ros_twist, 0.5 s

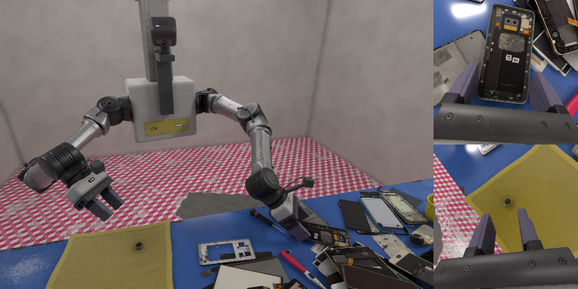R 618 -270 120, 45 55 -70, 78 -63 0, 36. L 783 229 28, 48 56 -68, 76 -64 1, 75. Base. Camera 1195 -228 538, -83 37 -41, 40 92 1

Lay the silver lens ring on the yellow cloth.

right_twist: {linear: {x: 0.000, y: 0.000, z: 0.000}, angular: {x: 0.00, y: 0.00, z: 0.00}}
right_gripper: {position: 0.036}
left_twist: {linear: {x: 0.000, y: 0.000, z: 0.000}, angular: {x: 0.00, y: 0.00, z: 0.00}}
left_gripper: {position: 0.094}
cmd_vel: {linear: {x: 0.000, y: 0.000}, angular: {z: 0.000}}
